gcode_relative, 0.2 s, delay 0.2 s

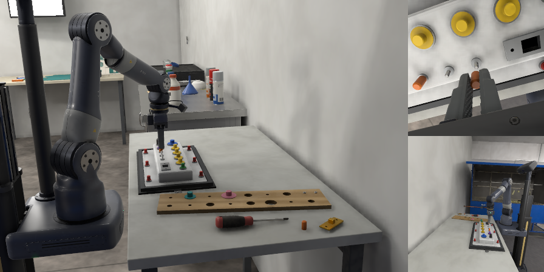R 321 272 109, -1 0 -100, -2 -100 0, 12. Base. Camera 237 -1196 531, 16 95 -26, 99 -17 -3

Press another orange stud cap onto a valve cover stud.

G91 G1 X0.8 Y-1.0 Z-0.4 A0.0 B0.0 C0.0 S0.0
